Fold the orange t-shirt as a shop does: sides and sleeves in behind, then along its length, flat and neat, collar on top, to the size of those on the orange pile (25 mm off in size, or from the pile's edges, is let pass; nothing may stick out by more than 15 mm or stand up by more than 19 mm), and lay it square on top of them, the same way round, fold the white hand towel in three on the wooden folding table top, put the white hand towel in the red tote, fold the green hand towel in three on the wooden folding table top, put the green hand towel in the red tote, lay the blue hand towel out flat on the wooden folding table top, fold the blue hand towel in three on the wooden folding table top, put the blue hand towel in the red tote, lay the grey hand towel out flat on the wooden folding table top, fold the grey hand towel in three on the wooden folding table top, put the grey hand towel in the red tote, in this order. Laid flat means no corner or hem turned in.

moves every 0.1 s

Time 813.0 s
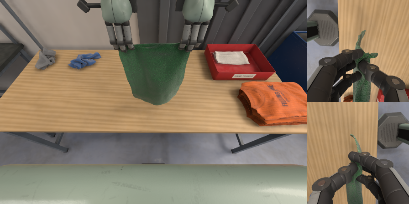C558 R529562345500600500498500400004t500491644i523494643m500513647r477502646e580482287 L477562345500600500502500600003t500511644i523500645m500490646r477502645e423483289 E500557

L500499498
hold
hold
hold
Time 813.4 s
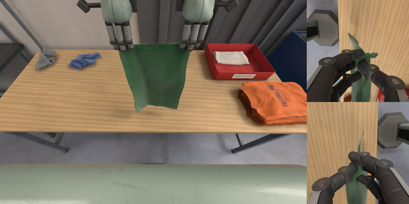C558 R529562344500600500498500400004t500491644i523494643m500513647r477502646e580482287 L477562345500600500502500600003t500511644i523500645m500490646r477502645e424483289 E500557

hold
hold
hold
hold
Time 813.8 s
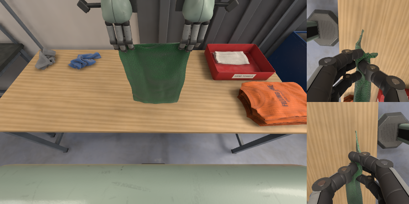C558 R529562345500600500498500400004t500491644i523494643m500513647r477502646e580482287 L477562345500600500502500600003t500511644i523500645m500490646r477502645e424483289 E500557

hold
hold
hold
hold
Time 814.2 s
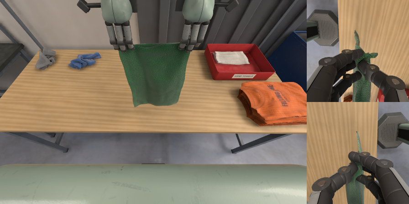C558 R529562344500600500498500400004t500491644i523494643m500513647r477502646e580482287 L477562345500600500502500600003t500511644i523500645m500490646r477502645e424483289 E500557

hold
hold
hold
hold
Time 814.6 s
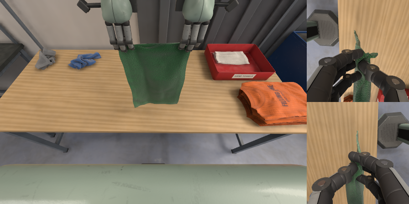C558 R529562345500600500498500400004t500491644i523494643m500513647r477502646e580482287 L477562345500600500502500600003t500511644i523500645m500490646r477502645e424483289 E500557

hold
hold
hold
hold
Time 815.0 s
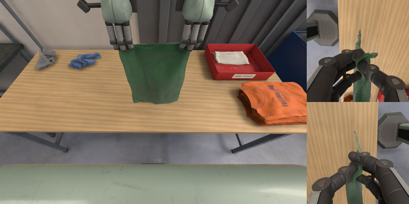C558 R529562345500600500498500400004t500491644i523494643m500513647r477502646e580482287 L477562345500600500502500600003t500511644i523500645m500490646r477502645e424483289 E500557

hold
hold
hold
hold
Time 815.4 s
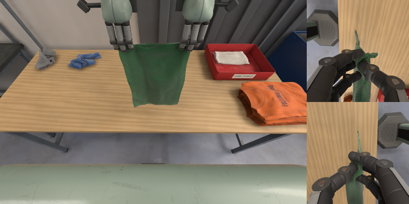C558 R529562345500600500498500400004t500491644i523494643m500513647r477502646e580482287 L477562345500600500502500600003t500511644i523500645m500490646r477502645e424483289 E500557

hold
hold
hold
hold
